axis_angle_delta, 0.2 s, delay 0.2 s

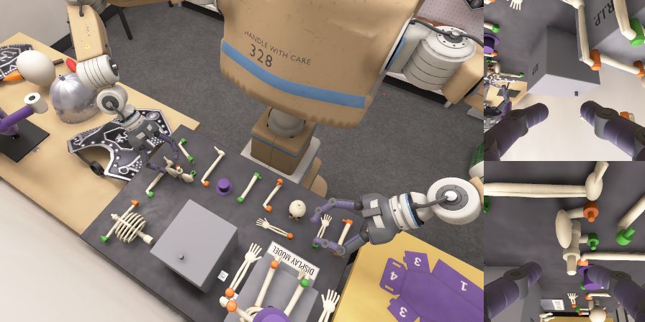R 354 -225 85, 4 59 -81, -100 7 0, 40, tips 0 -28 146, 0 28 147. L 378 236 257, 40 -66 -64, 85 52 0, 28, tips 0 22 146, 0 -22 146. Base. Camera 610 195 832, -43 -27 -86, -52 85 0

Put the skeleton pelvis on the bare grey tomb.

right position: -0.8 1.7 -3.2; rotation: -0.02 0.06 -1.00 2.2; gripper: 2.7; thumb: 0.0 0.7 0.0; index: 0.0 -0.8 0.0
left position: 0.0 0.0 0.0; rotation: -0.99 0.10 0.07 0.1; gripper: 2.8; thumb: 0.0 0.0 0.0; index: 0.0 0.0 0.0
base: 0.0 0.0 0.0
